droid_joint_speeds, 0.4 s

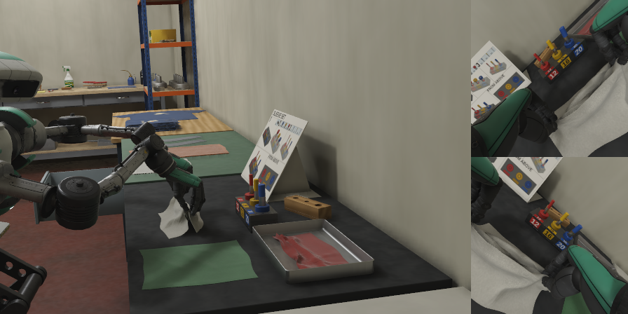R joints 84 17 -70 90 39 -81 56, 602 45 69, 3 1 -100, 98 19 3, 0, tips 16 38 123, 21 51 126, 5 52 125, -13 47 122, -28 49 110. L joints 95 65 -84 111 58 -63 50, 581 236 73, 3 0 -100, -100 5 -3, 0, tips 15 -33 124, 22 -46 124, 3 -47 125, -13 -47 121, -27 -49 109. Torso joints 171. Base. Camera 577 -1569 526, 10 98 -19, 99 -11 -5

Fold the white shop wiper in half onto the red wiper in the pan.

[0.05, 0.06, 0.06, 0.20, 0.01, -0.09, 0.01, 1.00, 0.000, 0.000, 0.000, 0.000, 0.000, 0.000, 0.000, 0.000, 0.000, 0.000, 0.000, 0.000, 0.000, 0.000, 0.000, 0.06, 0.12, 0.08, 0.19, 0.03, -0.05, 0.01, 1.00, 0.000, 0.000, 0.000, 0.000, 0.000, 0.000, 0.000, 0.000, 0.000, 0.000, 0.000, 0.000, 0.000, 0.000, 0.000, 0.000, 0.000, 0.000, 0.000]
